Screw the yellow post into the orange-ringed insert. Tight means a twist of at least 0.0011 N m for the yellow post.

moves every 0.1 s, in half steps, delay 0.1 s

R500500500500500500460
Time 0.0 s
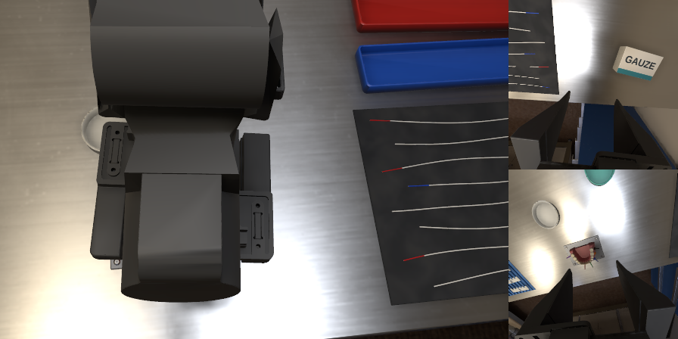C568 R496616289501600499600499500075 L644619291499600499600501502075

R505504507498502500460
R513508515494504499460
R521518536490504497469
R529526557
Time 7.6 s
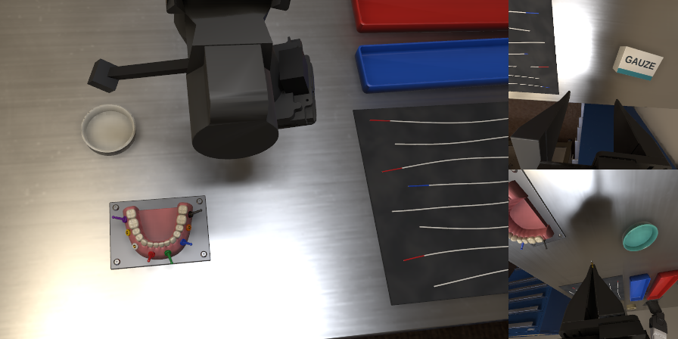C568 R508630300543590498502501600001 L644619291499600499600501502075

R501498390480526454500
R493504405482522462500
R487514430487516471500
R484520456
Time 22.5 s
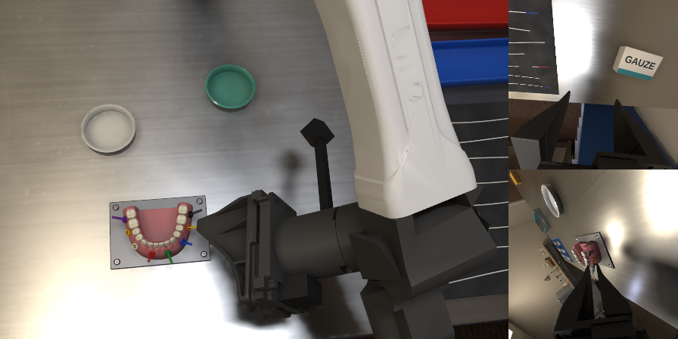C568 R499635283422563497563578507012 L644619291499600499600501502075

R503506490638384467500
R503504492636384465500
R501500494634386469500
R499502494621396478500
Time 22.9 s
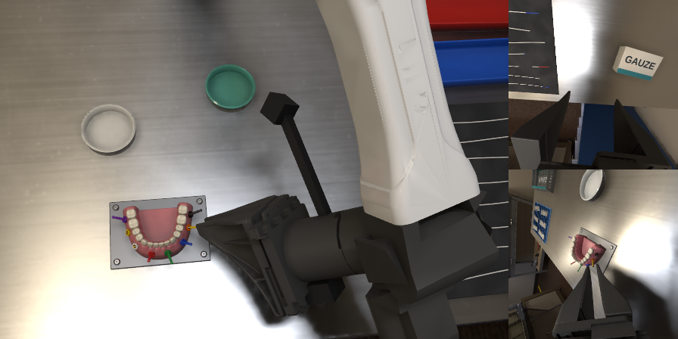C568 R499636283431572504549543576012 L644619291499600499600501502075

R496506496602408486500
R492510499573434491500
R490512501543460492500
R492508501
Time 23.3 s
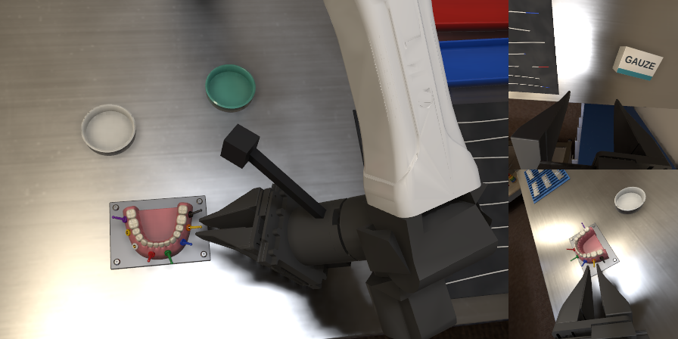C568 R498637283433573510514499599012 L644619291499600499600501502075

R496506498
R500504496
hold
R502502498496504498488
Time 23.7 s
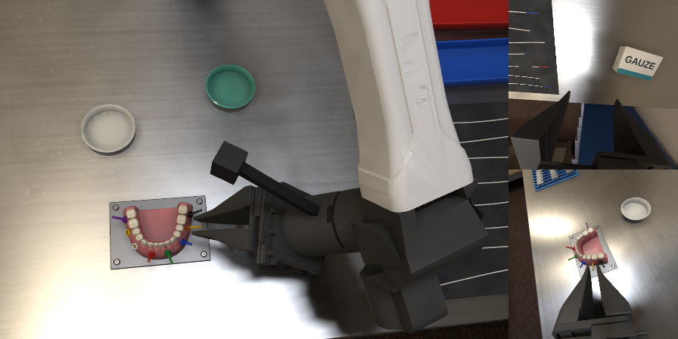C568 R497637283433573511508493599012 L644619291499600499600501502075

R504504500474526501500
R504504502447552505500
R502500500412578512500
R498496500386596517500
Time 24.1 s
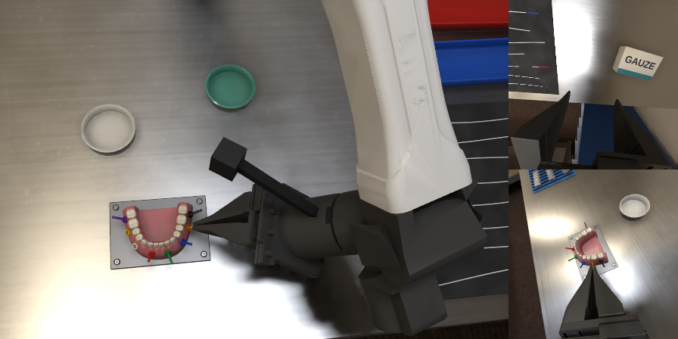C568 R497638283434574511519502598001 L644619291499600499600501502075

R498494500371606528500
R496494502364610535500
R498494498360614534500
R497494494356612532500
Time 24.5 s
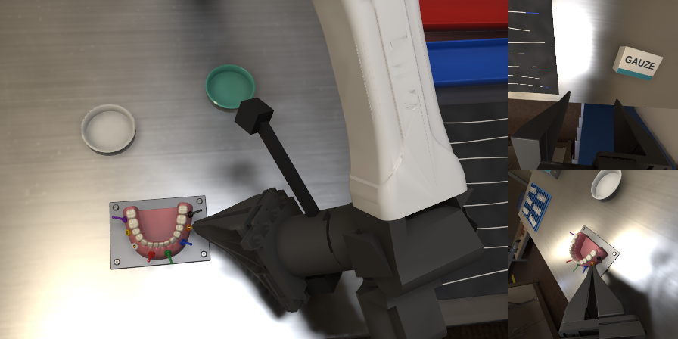C568 R497637283430571503555552565001 L644619291499600499600501502075

R497494494357606528500
R497496494361596525500
R498494496380578518500
R498494498404558513500
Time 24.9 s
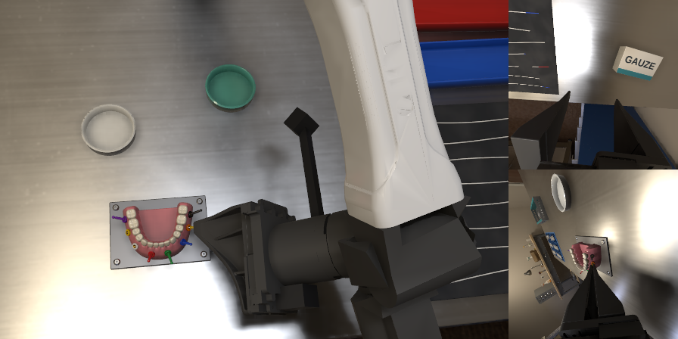C568 R497637283421561497561579493001 L644619291499600499600501502075

R498494498435538510500
R498494498
hold
hold
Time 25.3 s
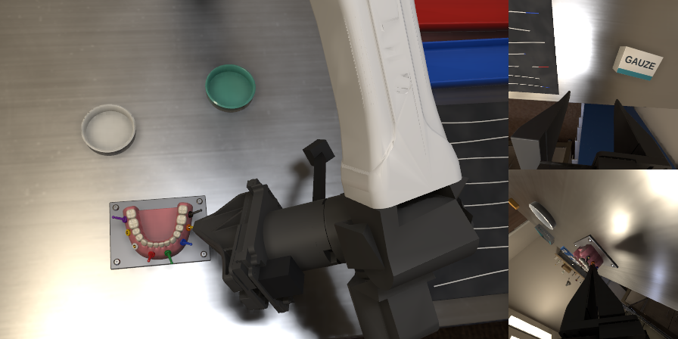C568 R497637283418557495554573458001 L644619291499600499600501502075

R504490504516490500510
R507488509545474494500
R509486507581450490500
R509490507612430485500
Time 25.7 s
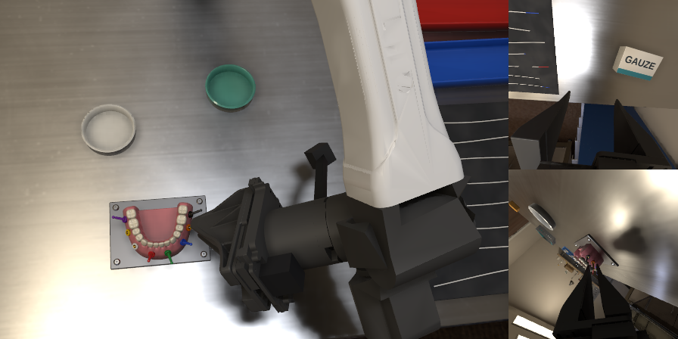C568 R498636283418557494554574459011 L644619291499600499600501502075

R510498501631412481500
R509502495639398477500
R507504493639388471500
R505504492638384467500
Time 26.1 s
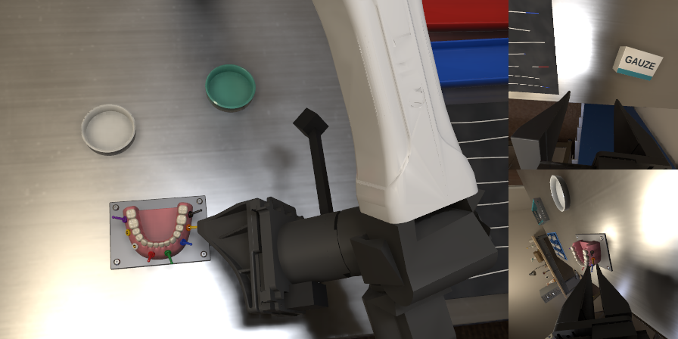C568 R499635282424565499563574526011 L644619291499600499600501502075

R503504494636384467500
R502500496634386469500
R498502496621396478500
R496504496604408486500
